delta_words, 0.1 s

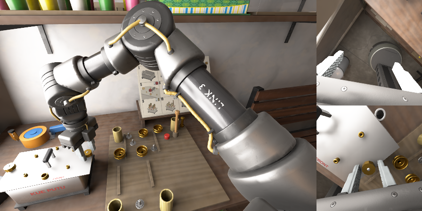R -249 411 353, 0 100 0, 29 0 96, 38. L -502 259 -56, 0 100 0, 76 0 65, 110. Base. Head -34 32. Camera 541, 0 53 85, 100 0 0

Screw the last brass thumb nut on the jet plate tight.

R right 0 ccw 28 L right 0 B500500500
